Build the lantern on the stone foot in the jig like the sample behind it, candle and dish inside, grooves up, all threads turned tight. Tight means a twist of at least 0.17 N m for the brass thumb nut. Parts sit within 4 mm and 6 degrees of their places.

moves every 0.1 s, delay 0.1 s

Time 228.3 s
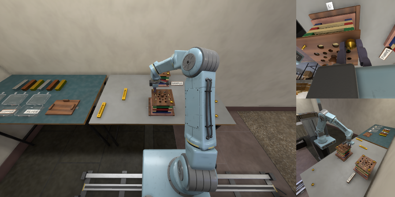C549 R508638391499600501512500599024e539543329

R496500502499557499500e483499498
R496500503499557499500e481500498
R497500504499559499500e480501498
R498500505500559499500e481501498
R499500505500558499500
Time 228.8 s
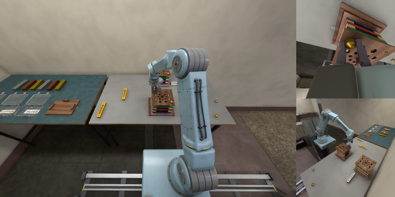C549 R506638393500600500593500537024e529543328

R501500505499558499500
R502500505499558499500
R503500504500558499500
R504500504500558499500
R505500503499558499500
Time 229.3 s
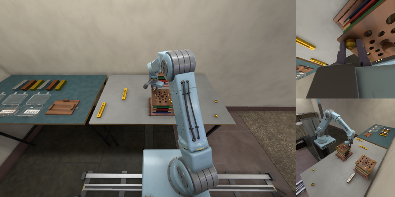C549 R506638396500600500576500435024e519545327

R505500502499558499500
R506500501500558499500
R506500499500557500500
R506500498499557500500
R505500497499559499500
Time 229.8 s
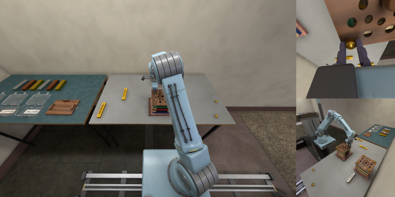C549 R509638397500600500467500406024e510547325

R505500496500558499500
R504500495500558500500
R503500495500558500500
R502500494500558499500
R501500494500554499500
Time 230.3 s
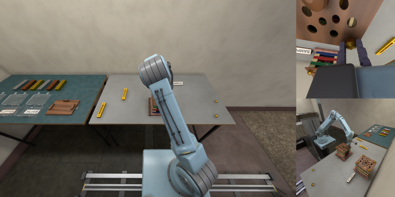C549 R511638395500600500403500475024e498551322

R500500495499544500500
R500500497500531500513
R501500498500515499500e490506498
R502500499
hold
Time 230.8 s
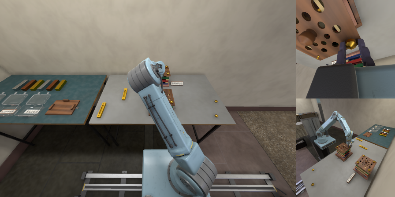C549 R511638393500600500406500534036e492554321

hold
hold
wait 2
R502500501500485500500
R503499503500469501500
R502499506500456501500
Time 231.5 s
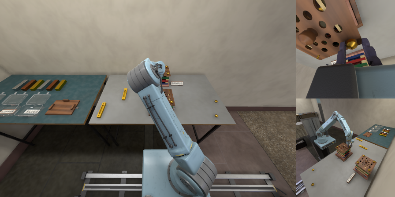C549 R512638393500600500401500512037e495552322

R499500507500447500500
R497500508500443500500
R496500507500442501500
R494500506500443501500
R493499505500443500500
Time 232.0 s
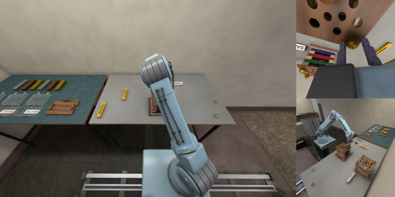C549 R511638397500600500432500427037e506548325

R492500503500441500500
R492500501500442501500
R492500499500442501500
R492500498500442500500
R492500496500443500500
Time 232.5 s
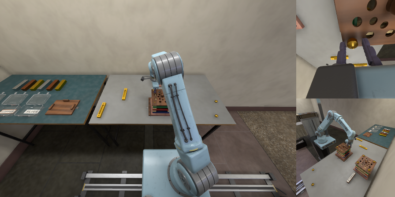C549 R507638398500600500534500406037e515546327

R493500494500443500500
R496500493500442501500
R497500492500442501500
R499500492500442500500
R500500491500442500500
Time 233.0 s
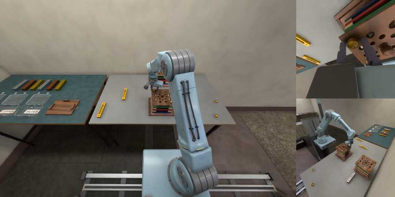C549 R504638394500600500599500486037e524544328

R502500492500442500500
R504500493500442501500
R505500494500442501500
R507500495500442500500
R507500496500443500500
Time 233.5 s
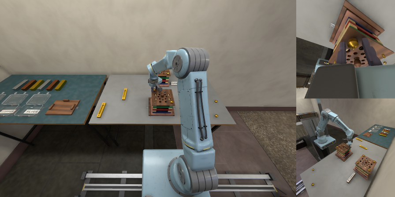C549 R506638390500600500549500587037e535542328

R508500498500444501500
R508500500500445501500
R508500501500445501500
R507500503500446501500
R507500504500447500500
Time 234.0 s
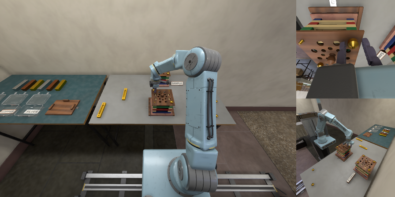C549 R511638390500600500450500587037e546544331

R506500505500447500500
R504500506500447501500
R502501507500451501500
R500501506500458501500
R498501504500470500478
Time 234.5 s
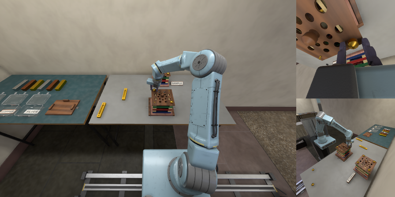C549 R512638393500600500401500512037e553549334

R497501502500486500500
R497500501
hold
R499500500500500500500
hold
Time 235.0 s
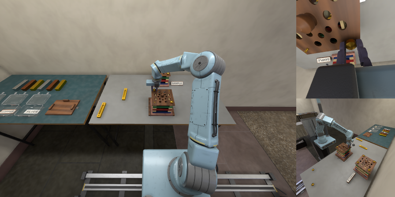C549 R511638394500600500400500499024e553550335

hold
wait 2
R499500499500515500500
R499500497500530500500
R498500496500541500500
R498500496500549500500
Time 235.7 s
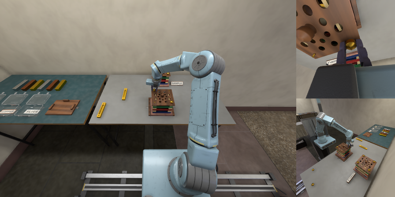C549 R511638393500600500407500537024e551548334

R497500496500553499500
R496500496500553499500
R496500497500554499500
R495500498500554499500
R495500499500555499500
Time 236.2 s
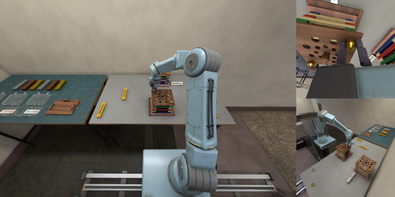C549 R509638391500600500481499598024e542544330

R495500500499555499500
R495500501499556500500
R496500502500558500500e484499498
R496500503500557499500
R497500504499558499500
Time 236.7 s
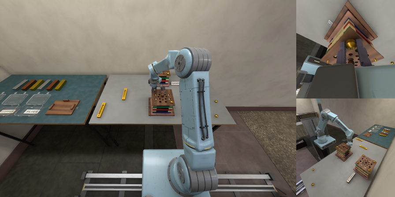C549 R506638392500600501576500565024e532543328

R498500504499558499500
R499500504499558499500
R501500504500558499500
R502500504500558499500
R503500504499559500500
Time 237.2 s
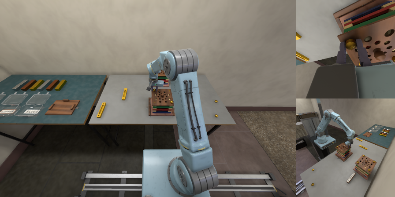C549 R506638395500600501588500453024e522544327

R504500503499559500500
R504500502499558499500
R505500501499557499500
R505500500499558499500
R506500499499558499500
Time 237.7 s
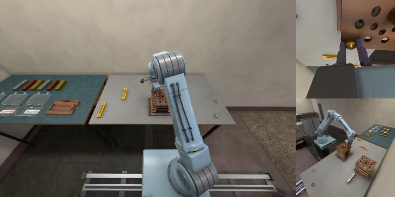C549 R508638397500600500510500401024e512546326

R505500498499558500500
R505500497500558500500
R504500496500557499500
R503500495499557499500
R503500494500558500500
